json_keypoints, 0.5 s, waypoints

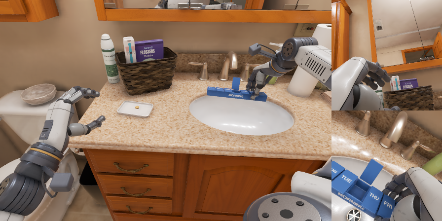R 318 -673 953, 9 12 -99, 64 -77 -4, 37, tips 15 18 124, 21 71 125, 4 70 125, -13 69 122, -28 88 110. L 488 -163 1036, 32 -90 -29, -46 12 -88, 47, tips 15 -16 124, 21 -78 125, 4 -78 125, -12 -78 122, -27 -80 109. Head -41 37. Camera 105 -57 1297, 60 -53 -60, -66 -75 0
{"right": {"points": [307.3, -687.8, 1072.1, 299.4, -650.9, 954.6, 336.0, -694.9, 952.3], "thumb": [14.9, 18.2, 124.3], "index": [20.7, 71.0, 125.3], "middle": [3.5, 69.9, 125.0], "ring": [-12.6, 69.2, 121.5], "little": [-27.6, 87.7, 109.7]}, "left": {"points": [450.3, -54.8, 1071.1, 473.1, -159.1, 1007.0, 503.6, -167.2, 1065.6], "thumb": [15.5, -16.2, 124.3], "index": [21.0, -78.0, 125.2], "middle": [4.1, -77.6, 125.2], "ring": [-12.5, -78.4, 121.7], "little": [-27.2, -79.9, 109.1]}, "head": [-0.722, 0.647]}

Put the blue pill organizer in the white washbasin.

{"right": {"points": [289.6, -703.1, 913.0, 288.8, -676.4, 794.1, 316.1, -708.5, 794.2], "thumb": [15.5, 46.3, 117.2], "index": [20.9, 55.0, 121.2], "middle": [4.0, 62.2, 122.7], "ring": [-12.2, 65.1, 120.6], "little": [-27.7, 88.8, 109.7]}, "left": {"points": [450.2, -54.8, 1070.9, 473.2, -159.2, 1007.1, 503.6, -167.1, 1065.5], "thumb": [15.4, -16.3, 124.2], "index": [21.0, -78.3, 125.2], "middle": [4.1, -76.9, 125.4], "ring": [-12.5, -78.3, 121.7]}, "head": [-0.722, 0.650]}
